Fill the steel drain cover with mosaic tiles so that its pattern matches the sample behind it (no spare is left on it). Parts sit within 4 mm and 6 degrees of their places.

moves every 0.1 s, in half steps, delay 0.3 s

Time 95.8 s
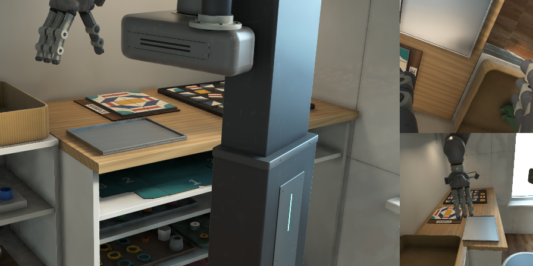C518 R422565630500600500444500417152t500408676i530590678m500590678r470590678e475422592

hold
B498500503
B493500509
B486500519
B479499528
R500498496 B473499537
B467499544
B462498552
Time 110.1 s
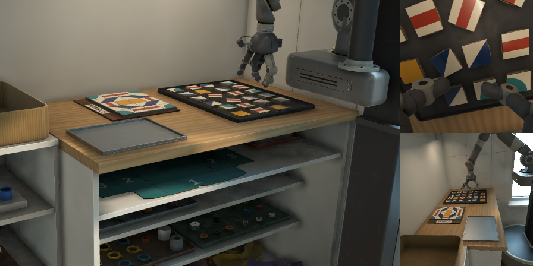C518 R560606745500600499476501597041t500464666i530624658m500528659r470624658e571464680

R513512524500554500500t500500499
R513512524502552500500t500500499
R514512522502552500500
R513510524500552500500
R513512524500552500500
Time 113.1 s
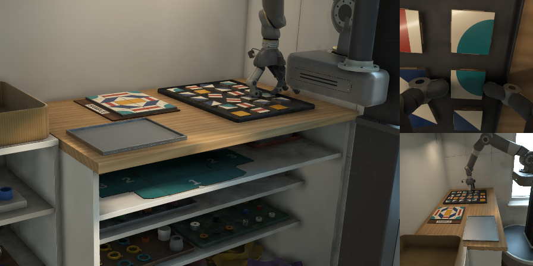C518 R566621758500600499580501559048t500463658i530624657m500535660r470624657e560481689

Rt500504500m500495500
hold
Rm500495500
Rt500499500m500498499
R500502500t500501500i500497503m500495498r500497503
Ri500494505r500494505
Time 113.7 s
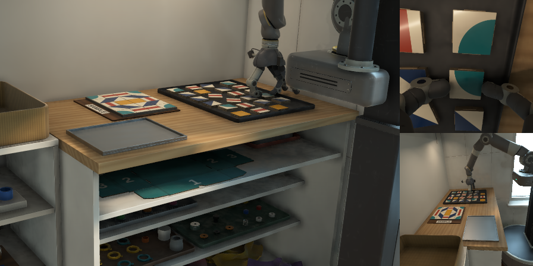C518 R566621758500600499580501559043t500465658i530624657m500532661r470624657e560481689

Rt500502499i500493506m500495498r500493506
Ri500493506r500493506
Ri500493505r500493505
Rt500504499i500496503m500494499r500496503
R500500500
Ri500498501r500498501
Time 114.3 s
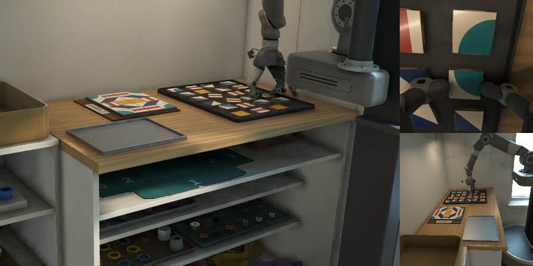C518 R566621758499600499580501559042t500465658i530616665m500530660r470616665e560482689

R500500500
R500498500
hold
R500496500
R500494500
R500492500
R500490500t500506498i500497502m500492497r500497502
R500484500i500496503r500496503
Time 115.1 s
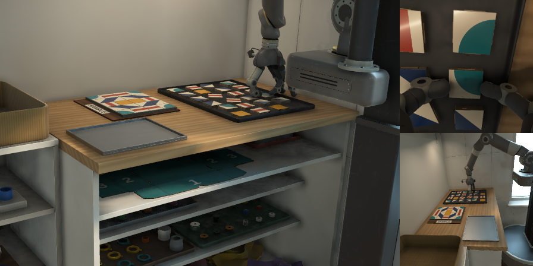C518 R566620758500600499580501559041t500465658i530611667m500530660r470611667e560481688

R500480500i500494504m500491497r500494504
R500478500t500507497i500494504m500490496r500494504
R496476496i500494503m500489496r500494503
R491472491t500508497i500495503m500488495r500495503
R480472480i500495503r500495503
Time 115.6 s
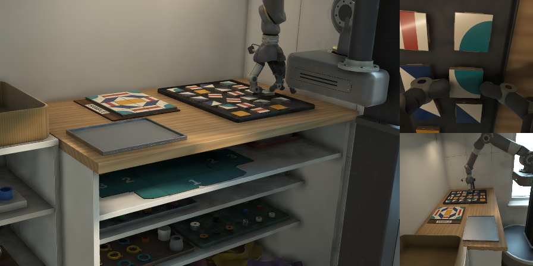C518 R566616758500600500580501559041t500466658i530606671m500530661r470606671e560478687

R466474468i500494503r500494503
R451478452e471476454
R435480438
R428482429i500497501r500497501
R426486427
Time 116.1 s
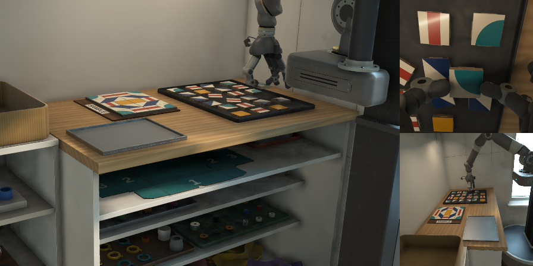C518 R558609750499600500580501559041t500466658i530597675m500530660r470597675e556472678

R426492427500498498500
R426494429
R428496427
R428500427
R428502429
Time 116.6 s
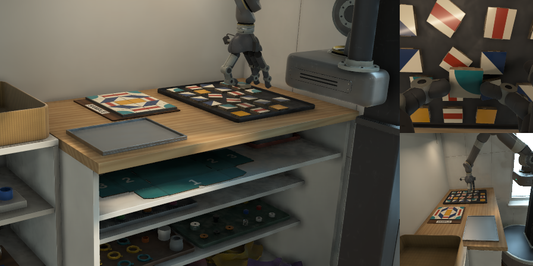C518 R538605730501600500580499560041t500466658i530594676m500530660r470594676e548466662

R426502429
R426502427500498498500
R428500427
R426500427
R426502429
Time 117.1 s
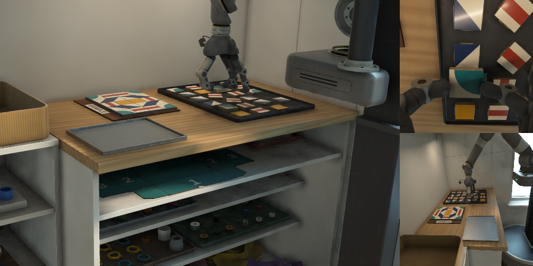C518 R517606711501600501580499560041t500466658i530594676m500530660r470594676e540465647

R428504429
R428504427500498500500
R426506427
R426510427
R428516429500500500500
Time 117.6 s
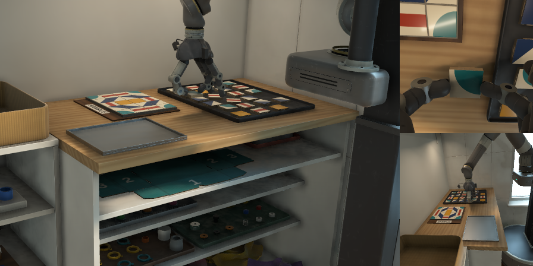C518 R497606691502600501579498561041t500466658i530594676m500530660r470594676e534467632

R426518429
R430520431500498500500
R435520436
R446520445
R459518459502500500500
